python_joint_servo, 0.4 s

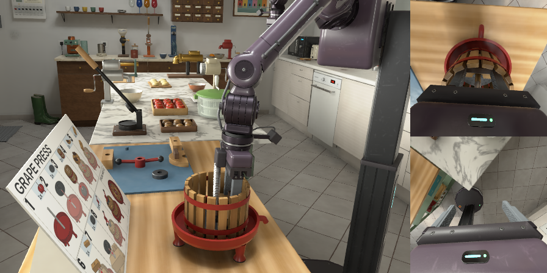R joints -36 137 51 118 -74 33 156, 421 -207 395, 0 0 -100, 0 -100 0, 110. L joints 56 116 -110 88 -36 15 -70, 108 679 116, 3 4 -100, -68 74 1, 55. Torso joints 905. Base. Camera -253 1330 500, 53 -79 -31, -82 -56 3
right.servo_j([-0.633, 2.385, 0.883, 2.060, -1.292, 0.572, 2.723])
right.gripper.move(0.110)
left.servo_j([0.970, 2.026, -1.914, 1.531, -0.633, 0.259, -1.223])
left.gripper.move(0.055)
torso.move(0.905)
base.move(0.000, 0.000, 0.000)

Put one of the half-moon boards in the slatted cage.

right.servo_j([-0.635, 2.388, 0.883, 2.057, -1.292, 0.573, 2.723])
left.servo_j([1.019, 1.977, -1.993, 1.487, -0.597, 0.251, -1.216])
left.gripper.move(0.041)
